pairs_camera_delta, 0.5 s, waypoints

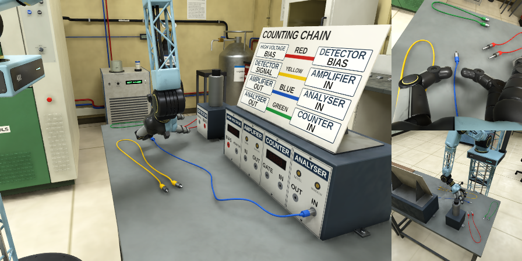R -157 13 1079, -28 36 89, 88 -29 38, 17, tips 0 -22 157, 30 125 157, 0 19 160, -30 125 157. Camera 418, 0 -94 -33

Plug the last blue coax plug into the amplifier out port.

position x=-5 y=+6 z=+26 rotation rx=+0.0 ry=+0.0 rz=-0.3 grip=+1 thumb thumb_x=+0 thumb_y=+0 thumb_z=+0 index index_x=+0 index_y=+0 index_z=+0 middle middle_x=+0 middle_y=+0 middle_z=+0 ring ring_x=+0 ring_y=+0 ring_z=+0
